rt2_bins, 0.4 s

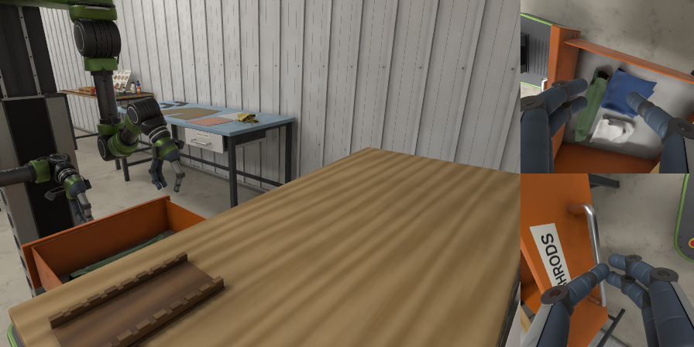R 253 26 789, 58 0 -82, -82 0 -58, 0, tips 0 -6 146, 12 10 146, -12 5 147. L 442 215 903, 0 0 -100, 98 22 -1, 44, tips 0 31 145, 12 -30 147, -12 -30 146. Base. Camera 1297 -278 1279, -64 69 -34, 73 68 -1

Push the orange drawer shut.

0 131 136 94 128 114 129 255 128 135 126 128 124 127 128 124 127 128 128 128 128 128 128 166 128 128 128 128 128 128 128 128 128 128 128 128
